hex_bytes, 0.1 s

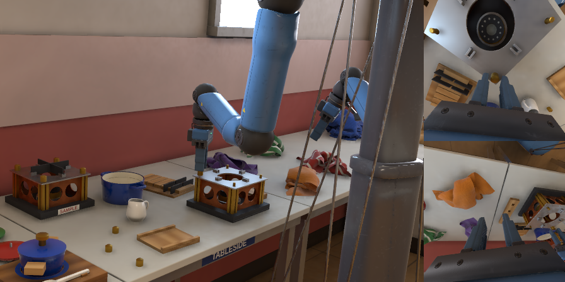R 381 384 1847, -39 91 15, -35 0 -94, 34. L -1 476 1689, 0 100 0, -19 0 -98, 25. Base. Camera 613, 2 23 97, 100 -7 0

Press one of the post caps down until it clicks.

800800800800800800A43800800800800800800FFF800800800
